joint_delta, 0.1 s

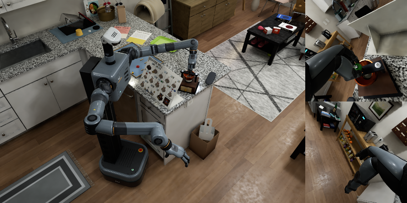R joints 51 92 -51 98 86 -51 20, 627 -446 314, 0 0 -100, 100 7 0, 96, tips 16 -13 122, 29 106 123, 6 107 124, -18 107 121. L joints 26 63 0 67 96 -102 -83, 516 513 204, 0 -1 -100, -20 98 -1, 21, tips 17 -27 123, 25 -65 124, 6 -64 125, -14 -43 57. Torso joints 841. Base. Camera 739 -1152 1494, -23 66 -71, 95 30 -2

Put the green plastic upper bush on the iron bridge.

R500499500499500500500500t500501500i500501500r500500500 L494495498498494510491486t501487496i499507498m500507498r500500500 B500500500
